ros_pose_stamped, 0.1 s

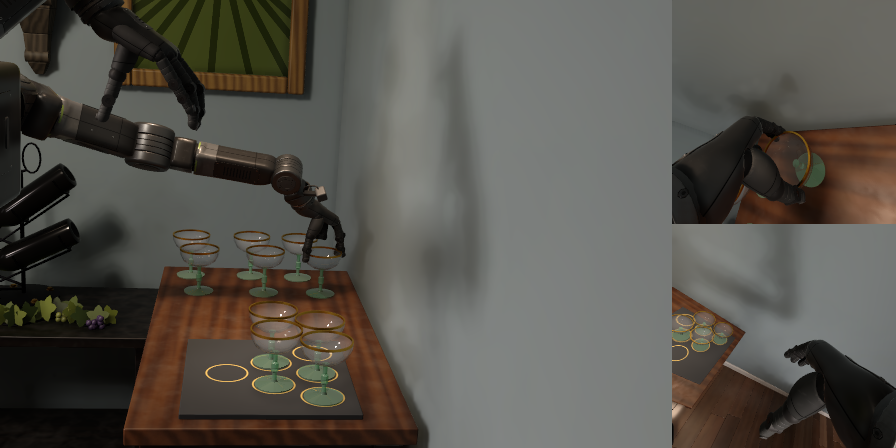R 373 -291 501, 0 0 -100, 100 0 0, 96, tips 15 -12 123, 21 106 124, 4 106 125, -13 107 122, -28 104 102. L 645 503 100, 0 0 -100, -79 -61 0, 86, tips 15 2 125, 24 -101 126, 6 -98 126, -10 -40 63, -21 -39 57. Camera 559 -1388 641, 6 97 -24, 100 -4 6
right_pose: {position: {x: 0.3731, y: -0.2911, z: 0.5011}, orientation: {x: 0.707, y: 0.707, z: -0.001, w: 0.001}}
right_gripper: {position: 0.0960}
right_thumb: {thumb_x: 0.0150, thumb_y: -0.0120, thumb_z: 0.1231}
right_index: {index_x: 0.0211, index_y: 0.1056, index_z: 0.1242}
right_middle: {middle_x: 0.0040, middle_y: 0.1063, middle_z: 0.1253}
right_ring: {ring_x: -0.0125, ring_y: 0.1067, ring_z: 0.1216}
right_little: {little_x: -0.0282, little_y: 0.1044, little_z: 0.1022}
left_pose: {position: {x: 0.6449, y: 0.5029, z: 0.0995}, orientation: {x: 0.897, y: -0.443, z: 0.002, w: 0.000}}
left_gripper: {position: 0.0860}
left_thumb: {thumb_x: 0.0146, thumb_y: 0.0016, thumb_z: 0.1251}
left_index: {index_x: 0.0238, index_y: -0.1012, index_z: 0.1258}
left_middle: {middle_x: 0.0060, middle_y: -0.0976, middle_z: 0.1256}
left_ring: {ring_x: -0.0100, ring_y: -0.0403, ring_z: 0.0632}
left_little: {little_x: -0.0210, little_y: -0.0394, little_z: 0.0570}

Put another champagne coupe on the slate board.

right_pose: {position: {x: 0.3733, y: -0.2908, z: 0.5012}, orientation: {x: 0.707, y: 0.707, z: 0.000, w: 0.000}}
left_pose: {position: {x: 0.6444, y: 0.5033, z: 0.0995}, orientation: {x: 0.897, y: -0.443, z: 0.001, w: 0.000}}
left_gripper: {position: 0.0710}
left_thumb: {thumb_x: 0.0151, thumb_y: -0.0120, thumb_z: 0.1267}
left_index: {index_x: 0.0235, index_y: -0.0955, index_z: 0.1275}
left_middle: {middle_x: 0.0060, middle_y: -0.0939, middle_z: 0.1259}
left_ring: {ring_x: -0.0101, ring_y: -0.0404, ring_z: 0.0611}
left_little: {little_x: -0.0200, little_y: -0.0394, little_z: 0.0551}
